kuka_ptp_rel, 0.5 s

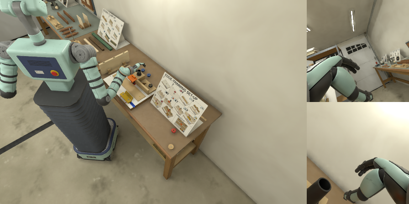R joints -32 17 15 120 -27 -43 78, 277 -524 184, 43 -46 -78, 54 -56 63, 52, tips 13 7 105, 20 71 105, 5 71 105. L joints -30 18 46 106 102 -23 -35, 251 618 252, 78 14 -61, -46 -54 -71, 60, tips 12 -3 104, 18 -76 105, 4 -76 105. Torso joints 407. Base. Camera -822 -717 1182, 60 5 -80, 8 -100 0

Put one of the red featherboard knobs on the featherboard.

R: PTP_REL {A1 5.53, A2 9.20, A3 5.87, A4 -12.82, A5 26.72, A6 -11.57, A7 -1.03}
R: GRIP(51.8)
L: PTP_REL {A1 0.04, A2 -0.06, A3 0.02, A4 -0.04, A5 0.09, A6 -0.05, A7 -0.13}
L: GRIP(60.6)
